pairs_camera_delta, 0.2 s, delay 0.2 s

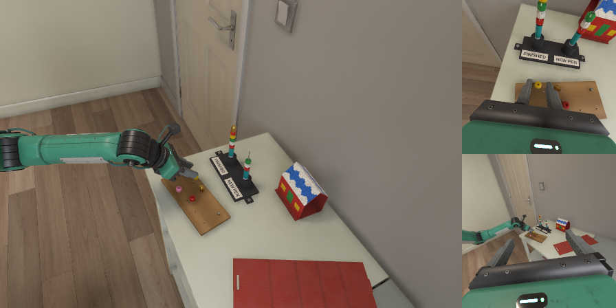R -136 243 247, 23 -56 79, 97 19 -15, 110. L -120 48 891, 57 31 76, 43 67 -60, 30. Base. Camera 737, 7 -69 -72

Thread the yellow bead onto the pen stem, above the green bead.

R: position x=+0 y=+0 z=+0 rotation rx=+0.1 ry=+0.0 rz=+0.0 | L: position x=+8 y=+10 z=+16 rotation rx=+0.4 ry=+0.2 rz=-0.1 | base forward=+0 left=+0 turn_left=+0.0
